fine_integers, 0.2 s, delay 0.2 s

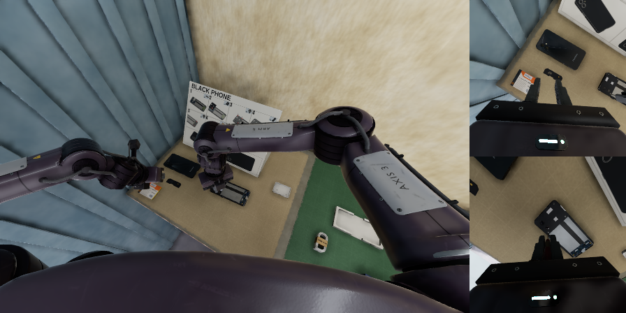R 403 98 908, 1 1 -100, 49 -87 0, 11. L 404 321 971, 45 4 -89, 9 -100 0, 30. Base. Head 5 54. Camera 127 9 1513, 58 5 -81, 9 -100 0
40346,9790,90765,-30356,-7979,-143,1053,40358,32126,97073,-30315,-1285,-7241,2960,0,0,0,886,9422

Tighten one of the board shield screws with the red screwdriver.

40396,9833,90192,-30884,5739,-85,14,40394,32151,97059,-30316,-1288,-7234,2960,-7,-7,-3,911,9425
